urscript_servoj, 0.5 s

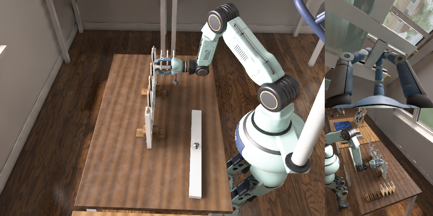R joints 52 52 113 -51 -85 13, 496 -357 196, 100 -2 -1, 1 -1 100, 13, tips 0 -27 147, 7 5 146, -7 5 147. Torso joints 303. Base. Camera 414 805 1097, 2 -69 -72, -100 -3 0
servoj([0.9082, 0.9094, 1.9666, -0.8849, -1.4922, 0.2196])
rq_move(231)
set_thumb([0.000, -0.027, 0.147])
set_index([0.007, 0.005, 0.146])
set_middle([-0.007, 0.005, 0.147])
set_torso([0.303])
set_base([0.000, 0.000, 0.0000])

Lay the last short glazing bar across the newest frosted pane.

servoj([0.9087, 0.9076, 1.9666, -0.8855, -1.4903, 0.2211])
rq_move(207)
set_thumb([0.000, -0.039, 0.146])
set_index([0.011, 0.006, 0.148])
set_middle([-0.013, 0.007, 0.146])
